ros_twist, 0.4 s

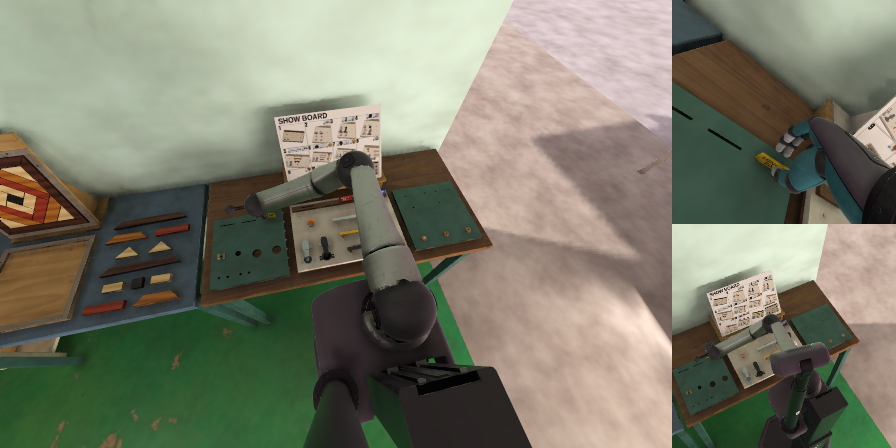R 591 324 925, 0 0 -100, 100 0 0, 21, tips 15 28 124, 24 65 125, 6 65 125, -10 40 66, -22 39 60. Base. Head -12 60. Camera 9 142 1754, 49 -10 -87, -20 -98 0

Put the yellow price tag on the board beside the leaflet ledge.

twist: {linear: {x: -0.002, y: -0.001, z: -0.042}, angular: {x: 0.00, y: 0.00, z: 0.01}}
gripper: {position: 0.006}
thumb: {thumb_x: 0.000, thumb_y: 0.013, thumb_z: 0.000}
index: {index_x: 0.000, index_y: -0.013, index_z: 0.000}
middle: {middle_x: 0.000, middle_y: -0.013, middle_z: 0.000}
ring: {ring_x: 0.000, ring_y: 0.000, ring_z: 0.000}
little: {little_x: 0.000, little_y: 0.000, little_z: 0.000}
cmd_vel: {linear: {x: 0.000, y: 0.000}, angular: {z: 0.000}}
head: {pan: 0.00, tilt: 0.00}
